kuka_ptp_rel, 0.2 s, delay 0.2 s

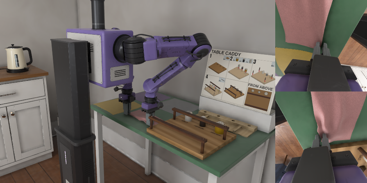R joints 99 31 35 132 -108 -57 35, 271 -147 18, 0 0 -100, 100 -1 0, 12. L joints 98 10 42 123 -97 -56 42, 272 54 20, 0 1 -100, -100 1 0, 12. Torso joints 829. Base. Camera -597 -981 567, 65 70 -29, 74 -68 1

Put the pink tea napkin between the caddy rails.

R: PTP_REL {A1 -0.47, A2 -0.13, A3 -0.25, A4 1.03, A5 -1.25, A6 -0.72, A7 1.89}
R: GRIP(23.8)
L: PTP_REL {A1 -0.07, A2 -0.49, A3 -0.07, A4 1.10, A5 -0.93, A6 -0.40, A7 2.03}
L: GRIP(23.8)
